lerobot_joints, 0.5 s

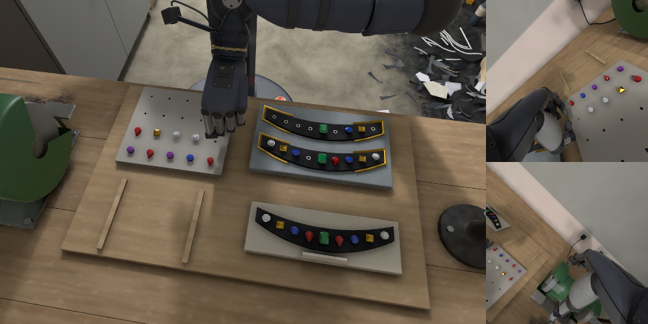R joints 121 65 -75 112 -89 100 -133, 452 -293 343, 0 0 -100, 100 0 0, 96, tips 15 -12 123, 21 106 124, 4 106 125, -13 107 122, -28 104 102. L joints 85 22 -88 116 47 -88 84, 489 -15 65, 4 -1 -100, -99 17 -4, 5, tips 18 -33 107, 18 -61 108, 6 -43 74, -10 -40 66, -21 -39 59. Torso joints 573. Camera 863 32 585, -50 0 -87, 0 100 0
{"right_j1.pos": 121.2, "right_j2.pos": 64.9, "right_j3.pos": -74.7, "right_j4.pos": 111.9, "right_j5.pos": -88.6, "right_j6.pos": 100.2, "right_j7.pos": -133.2, "right_grip.pos": 100, "right_thumb_x.pos": 14.9, "right_thumb_y.pos": -12.0, "right_thumb_z.pos": 123.1, "right_index_x.pos": 21.1, "right_index_y.pos": 105.6, "right_index_z.pos": 124.2, "right_middle_x.pos": 3.9, "right_middle_y.pos": 106.3, "right_middle_z.pos": 125.3, "right_ring_x.pos": -12.6, "right_ring_y.pos": 106.7, "right_ring_z.pos": 121.6, "right_little_x.pos": -28.1, "right_little_y.pos": 104.4, "right_little_z.pos": 102.2, "left_j1.pos": 84.8, "left_j2.pos": 21.7, "left_j3.pos": -87.9, "left_j4.pos": 116.0, "left_j5.pos": 46.6, "left_j6.pos": -88.3, "left_j7.pos": 84.2, "left_grip.pos": 5, "left_thumb_x.pos": 17.5, "left_thumb_y.pos": -32.5, "left_thumb_z.pos": 106.6, "left_index_x.pos": 17.9, "left_index_y.pos": -61.3, "left_index_z.pos": 108.3, "left_middle_x.pos": 6.3, "left_middle_y.pos": -43.2, "left_middle_z.pos": 74.2, "left_ring_x.pos": -9.9, "left_ring_y.pos": -40.3, "left_ring_z.pos": 65.7, "left_little_x.pos": -20.9, "left_little_y.pos": -39.1, "left_little_z.pos": 59.4, "t1.pos": 573.1}

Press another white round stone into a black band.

{"right_j1.pos": 121.0, "right_j2.pos": 65.2, "right_j3.pos": -74.8, "right_j4.pos": 112.3, "right_j5.pos": -88.6, "right_j6.pos": 100.0, "right_j7.pos": -133.1, "right_grip.pos": 100, "right_thumb_x.pos": 14.9, "right_thumb_y.pos": -12.0, "right_thumb_z.pos": 123.1, "right_index_x.pos": 21.1, "right_index_y.pos": 105.6, "right_index_z.pos": 124.3, "right_middle_x.pos": 3.9, "right_middle_y.pos": 106.3, "right_middle_z.pos": 125.3, "right_ring_x.pos": -12.6, "right_ring_y.pos": 106.7, "right_ring_z.pos": 121.6, "right_little_x.pos": -28.2, "right_little_y.pos": 104.3, "right_little_z.pos": 102.2, "left_j1.pos": 82.8, "left_j2.pos": 13.7, "left_j3.pos": -89.3, "left_j4.pos": 110.0, "left_j5.pos": 43.4, "left_j6.pos": -88.6, "left_j7.pos": 86.5, "left_grip.pos": 5, "left_thumb_x.pos": 17.0, "left_thumb_y.pos": -32.3, "left_thumb_z.pos": 106.8, "left_index_x.pos": 17.6, "left_index_y.pos": -61.3, "left_index_z.pos": 108.4, "left_middle_x.pos": 6.3, "left_middle_y.pos": -43.4, "left_middle_z.pos": 73.8, "left_ring_x.pos": -9.9, "left_ring_y.pos": -40.3, "left_ring_z.pos": 65.8, "left_little_x.pos": -20.6, "left_little_y.pos": -39.1, "left_little_z.pos": 59.4, "t1.pos": 575.3}
